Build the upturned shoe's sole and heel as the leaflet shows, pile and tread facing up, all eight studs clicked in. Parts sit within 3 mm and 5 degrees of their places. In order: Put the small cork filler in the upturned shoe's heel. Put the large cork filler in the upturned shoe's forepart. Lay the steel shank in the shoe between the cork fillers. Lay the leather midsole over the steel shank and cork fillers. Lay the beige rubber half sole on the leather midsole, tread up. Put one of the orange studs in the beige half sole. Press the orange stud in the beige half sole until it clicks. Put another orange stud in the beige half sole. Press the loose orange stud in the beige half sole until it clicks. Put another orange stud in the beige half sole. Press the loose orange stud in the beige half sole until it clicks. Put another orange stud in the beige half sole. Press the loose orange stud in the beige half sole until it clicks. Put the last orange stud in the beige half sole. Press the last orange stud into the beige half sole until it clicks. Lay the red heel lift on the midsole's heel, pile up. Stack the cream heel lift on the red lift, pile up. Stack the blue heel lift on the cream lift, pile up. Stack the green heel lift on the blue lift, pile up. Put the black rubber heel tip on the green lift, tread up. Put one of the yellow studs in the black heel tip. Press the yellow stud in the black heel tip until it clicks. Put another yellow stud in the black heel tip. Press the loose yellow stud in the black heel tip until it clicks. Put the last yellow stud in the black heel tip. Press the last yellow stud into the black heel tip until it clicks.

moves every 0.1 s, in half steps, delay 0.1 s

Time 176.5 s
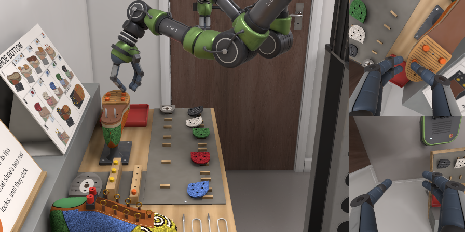C524 R528612702500600500497500400065t500459646i512540646m488540646e584600636 L460628604503600503414504450014t500516645i512484646m488485647e541583559

L504524499t500501501
L504522499t500503502
L504514499
L504500499t500504503
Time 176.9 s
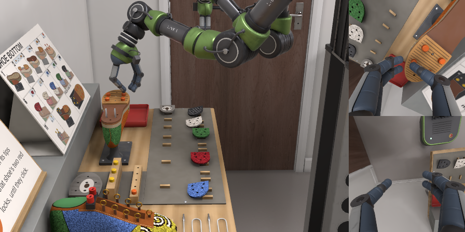C524 R528612702500600500497500400065t500459646i512540646m488540646e584600636 L460628604502600503414503450012t500514644i512484646m488485647e541583559

L501492496
L492488491t500505503
L483490486
L478496483
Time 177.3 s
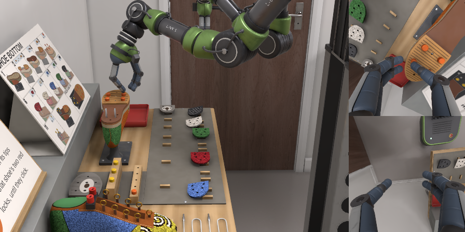C524 R528612703500600500497500400065t500459646i512540646m488540646e583601636 L459628604504600502414504450016t500517646i512484646m488485647e541583559

L482508484t500499500
L489522488t500498499
L496526493
hold
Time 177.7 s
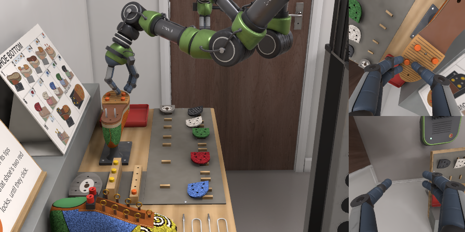C524 R528612702500600500497500400065t500459646i512540646m488540646e584600636 L456629602504600503414505450016t500518646i512484646m488485647e539582558

hold
hold
Lt500496500i500504500m500505500
Lt500495500i500505500
Lt500495500m500506500
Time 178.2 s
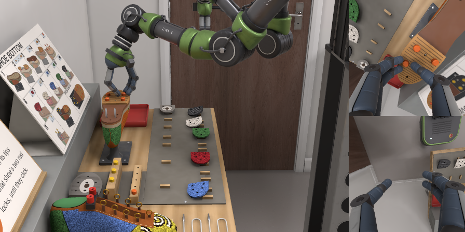C524 R528612702500600500497500400065t500459646i512540646m488540646e584600636 L456630601503600503414504450014t500516646i512485646m488485647e539582558

Lt500494500i500505500m500506500
L506504500t500494500i500501500m500506500
Lt500494500i500500499m500501500
Lt500493499m500500499
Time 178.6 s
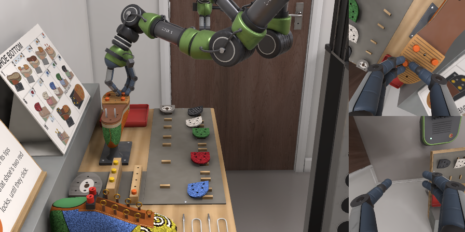C524 R528612702500600500497500400065t500459646i512540646m488540646e584600636 L456630601503600503414504450005t500512646i512488647m488491647e539582558

L504504499t500496498i500504499m500504498
L504502499t500495497i500505499m500506498
L506500500
L506496500m500504499
L504496499
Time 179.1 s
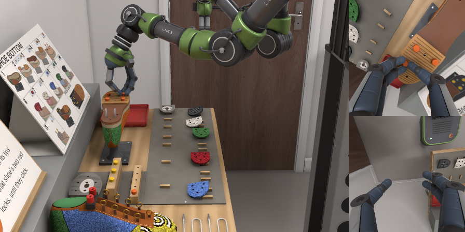C524 R528612702500600500497500400065t500459646i512540646m488540646e584600636 L456630602504600503414504450002t500510646i512489646m488494647e539582558

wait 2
Lt500498499i500501500m500501500
Lt500501500i500501500m500499500
Lt500502500i500498500m500498500
Lt500503500i500497500m500497500
Lt500503500i500495500m500495500
Lt500504500i500495500m500491500
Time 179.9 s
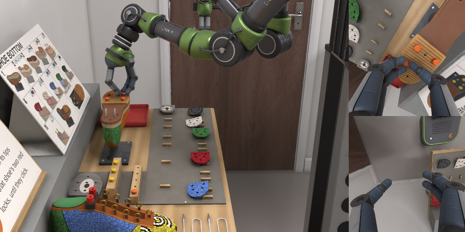C524 R528612702500600500497500400065t500459646i512540646m488540646e584600636 L456630602504600503414505450005t500513646i512489647m488493646e539582558

Li500497500
Li500499500
hold
hold
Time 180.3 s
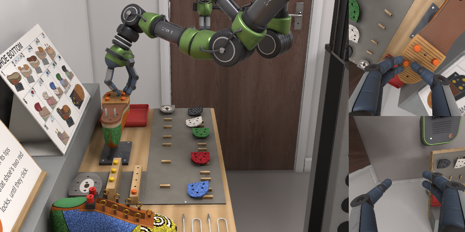C524 R528612702500600500497500400065t500459646i512540646m488540646e584600636 L456630602504600503414505450015t500517646i512484647m488485646e539582558

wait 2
L503480497
L503450494
L506434469
L513440429500502500500
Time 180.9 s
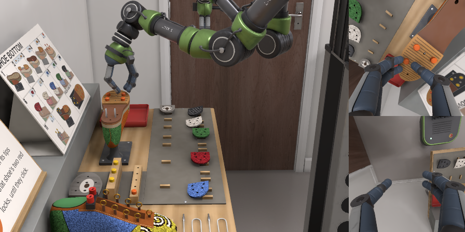C524 R528612702500600500497500400065t500459646i512540646m488540646e584600636 L456626601504600503414505450015t500517646i512484647m488484646e539582558

L520462389
L525480362
L525492351
L527498349
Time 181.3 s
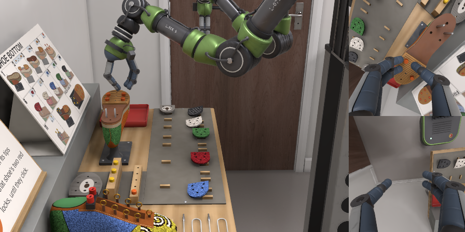C524 R528612702500600500497500400065t500459646i512540646m488540646e584600636 L458620585504600503413505451015t500517646i512484647m488484646e542586551

L527500349
L525502351
L527502349
L527502349
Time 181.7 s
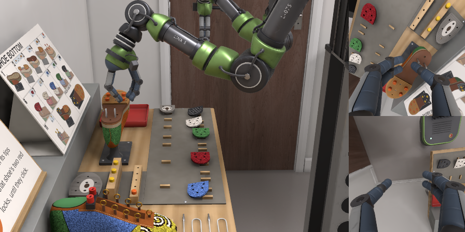C524 R528612702500600500497500400065t500459646i512540646m488540646e584600636 L462620561504600503413505451015t500517646i512484647m488484646e550593539

L527502349
L527502349
L525504351499502501500
L525506351
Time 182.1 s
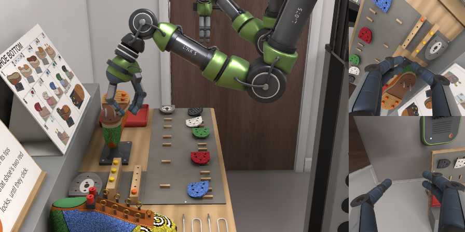C524 R528612702500600500497500400065t500459646i512540646m488540646e584600636 L466621537504600503413505451015t500517646i512484647m488484646e558596531

L524528363
L519564384
L514600414
L508626442
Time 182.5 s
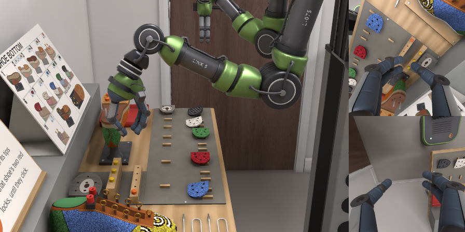C524 R528612702500600500497500400065t500459646i512540646m488540646e584600636 L470626516503600503413504451015t500517646i512485647m488484646e564598525

L503638463
L503644477
L503632486
L504608493
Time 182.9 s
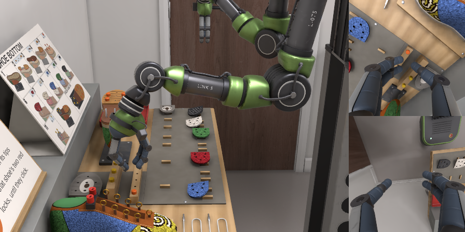C524 R528612702500600500497500400065t500459646i512540646m488540646e584600636 L470648510504600503413505451015t500517646i512485647m488484646e569599524

L503574497
L501540499
hold
L500504500500500500500
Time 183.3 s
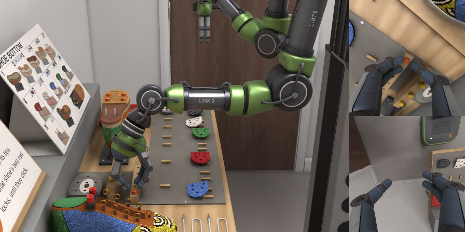C524 R528612702500600500497500400065t500459646i512540646m488540646e584600636 L470660509504600503413504451015t500517646i512485647m488484646e570599524

hold
hold
L503506500
L503516500
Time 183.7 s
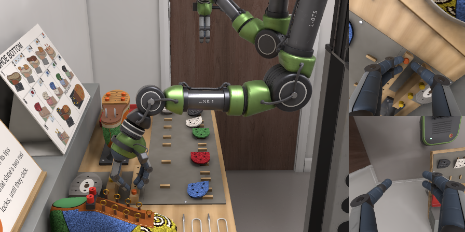C524 R528612702500600500497500400065t500459646i512540646m488540646e584600636 L470660509504600503413505451015t500517646i512485647m488484646e569599524

L501522499
L501522499
L501514499
hold
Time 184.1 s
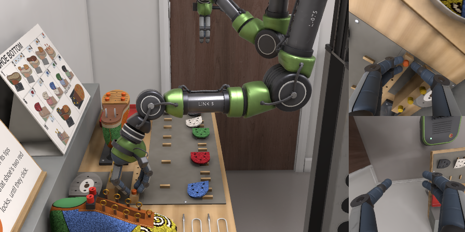C524 R528612702500600500497500400065t500459646i512540646m488540646e584600636 L470664509504600503413505451015t500517646i512485647m488484646e569599524

hold
Lm500500501
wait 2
Lt500494500i500505500m500504501
hold
Lt500494499i500505500m500505500
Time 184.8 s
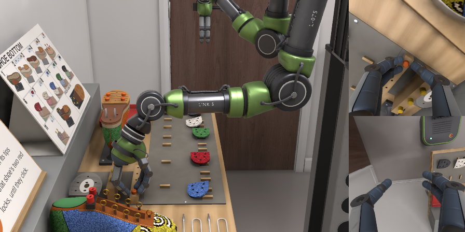C524 R528612702500600500497500400065t500459646i512540646m488540646e584600636 L470664509504600503413505452014t500516646i512485647m488485646e569599524

Lt500494500i500505500m500506500
Lt500498499i500501499m500506499
Li500501499m500506499
Lm500506500
